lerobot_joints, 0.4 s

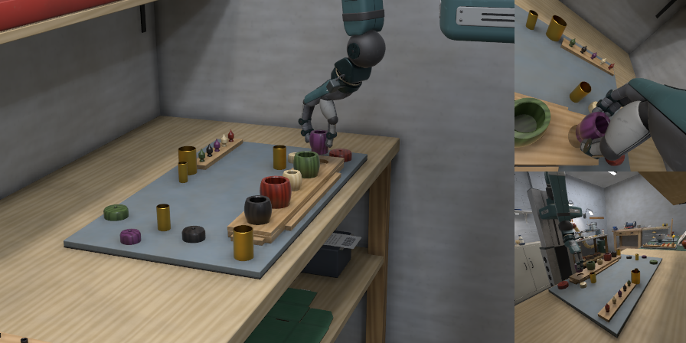R joints 27 69 119 -45 0, 450 -185 89, 0 0 -100, 89 -46 0, 38, tips 15 19 124, 24 73 126, 6 73 126. Torso joints 844. Base. Camera -90 1494 623, 36 -88 -33, -93 -37 -2
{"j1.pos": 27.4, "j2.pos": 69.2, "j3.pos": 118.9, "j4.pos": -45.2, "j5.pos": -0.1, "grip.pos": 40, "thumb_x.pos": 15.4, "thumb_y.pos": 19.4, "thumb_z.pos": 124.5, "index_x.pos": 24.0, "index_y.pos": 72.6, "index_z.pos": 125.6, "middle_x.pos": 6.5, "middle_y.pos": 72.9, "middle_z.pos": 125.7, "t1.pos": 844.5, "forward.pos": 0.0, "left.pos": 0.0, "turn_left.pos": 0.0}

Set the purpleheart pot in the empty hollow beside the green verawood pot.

{"j1.pos": 27.2, "j2.pos": 72.6, "j3.pos": 116.4, "j4.pos": -46.0, "j5.pos": 0.0, "grip.pos": 24, "thumb_x.pos": 16.3, "thumb_y.pos": 30.9, "thumb_z.pos": 122.6, "index_x.pos": 23.7, "index_y.pos": 67.0, "index_z.pos": 124.7, "middle_x.pos": 6.3, "middle_y.pos": 67.1, "middle_z.pos": 124.3, "t1.pos": 844.4, "forward.pos": -0.2, "left.pos": 0.0, "turn_left.pos": 0.0}
